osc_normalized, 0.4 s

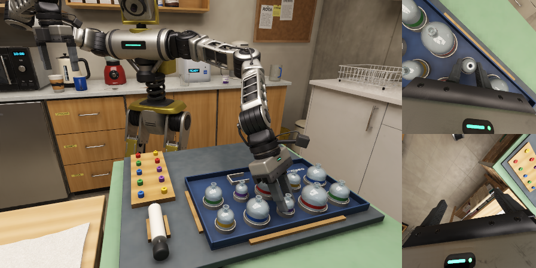R 393 -90 1130, 0 0 -100, 0 100 0, 110. L 489 644 856, 21 46 -86, 91 -41 0, 30. Base. Camera 956 593 1207, -87 -30 -38, -33 94 0

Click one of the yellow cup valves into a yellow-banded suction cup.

[0.000, 0.000, 0.000, 0.000, 0.000, 0.000, -1.00, 0.000, 0.000, 0.021, 0.000, 0.000, 0.000, 0.27, 0.000, 0.000, 0.000]
